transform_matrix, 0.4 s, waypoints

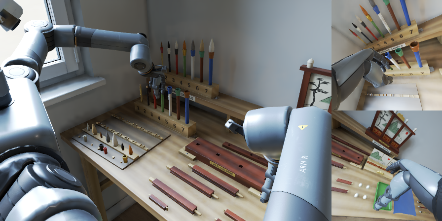R 538 -279 263, 0 0 -100, 100 0 0, 96, tips 17 -13 122, 29 106 123, 6 107 125, -18 107 121. L 589 397 202, 4 -2 -100, -73 -68 -2, 23, tips 17 -27 123, 25 -66 125, 6 -66 124, -13 -40 67. Base. Camera 113 -542 711, 41 77 -49, 87 -49 -5
right matrix: 0.000 1.000 0.000 0.538 1.000 0.000 0.001 -0.279 0.001 0.000 -1.000 0.263; gripper: 0.096; thumb: 0.017 -0.013 0.122; index: 0.029 0.106 0.123; middle: 0.006 0.107 0.125; ring: -0.018 0.107 0.121
left matrix: 0.677 -0.735 0.041 0.589 -0.735 -0.678 -0.016 0.397 0.039 -0.019 -0.999 0.202; gripper: 0.023; thumb: 0.017 -0.027 0.123; index: 0.025 -0.066 0.125; middle: 0.006 -0.066 0.124; ring: -0.013 -0.040 0.067
base: 0.000 0.000 0.000

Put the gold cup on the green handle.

right matrix: 0.000 1.000 0.000 0.538 1.000 0.000 0.000 -0.279 0.000 0.000 -1.000 0.262
left matrix: 0.927 -0.373 0.024 0.475 -0.373 -0.928 -0.020 0.343 0.030 0.010 -0.999 0.142; gripper: 0.022; index: 0.025 -0.067 0.124; ring: -0.013 -0.040 0.066
